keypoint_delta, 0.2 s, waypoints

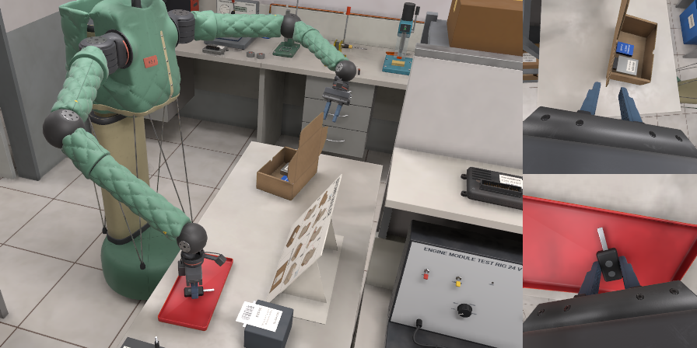R -158 1161 1107, 0 100 0, 16 0 -99, 34. L 327 947 1898, -29 82 -49, -86 0 50, 34. Base. Camera 1180, 2 55 84, 100 -4 0

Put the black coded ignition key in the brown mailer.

R500487499500499496499499505 L500500500
